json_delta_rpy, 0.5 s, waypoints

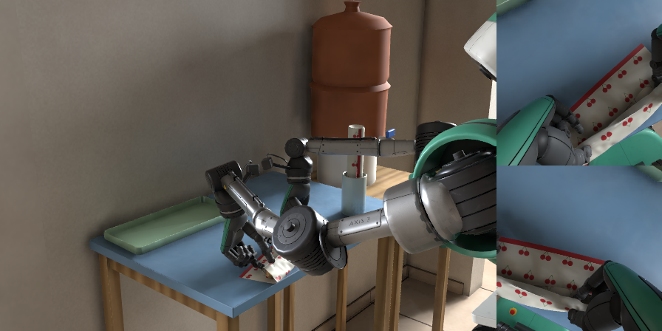R 570 -69 24, -73 21 -65, 67 -1 -74, 2, tips 14 33 125, 17 56 127, 6 44 66, -10 41 59, -22 41 54. L 557 94 28, -69 -25 -68, -70 0 71, 10, tips 15 -29 124, 16 -64 125, 7 -43 74, -10 -41 66, -22 -40 59. Base. Camera -282 1044 665, 65 -70 -31, -73 -68 -1

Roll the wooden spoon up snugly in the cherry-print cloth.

{"right": {"position": {"x": -9.3, "y": 0.7, "z": -0.4}, "grip": 0.00, "thumb": {"thumb_x": 1.4, "thumb_y": 8.5, "thumb_z": -1.6}, "index": {"index_x": 0.7, "index_y": -10.4, "index_z": -3.7}, "middle": {"middle_x": 0.0, "middle_y": 0.0, "middle_z": -0.1}, "ring": {"ring_x": -0.8, "ring_y": -0.2, "ring_z": 0.1}, "little": {"little_x": 0.3, "little_y": 0.0, "little_z": 0.0}}, "left": {"position": {"x": 0.0, "y": 0.1, "z": -0.1}, "thumb": {"thumb_x": 0.1, "thumb_y": 0.0, "thumb_z": 0.0}, "index": {"index_x": -0.1, "index_y": -0.3, "index_z": 0.0}, "middle": {"middle_x": 0.0, "middle_y": 0.1, "middle_z": 0.0}, "ring": {"ring_x": 0.0, "ring_y": 0.0, "ring_z": 0.1}, "little": {"little_x": 0.1, "little_y": 0.0, "little_z": 0.1}}}
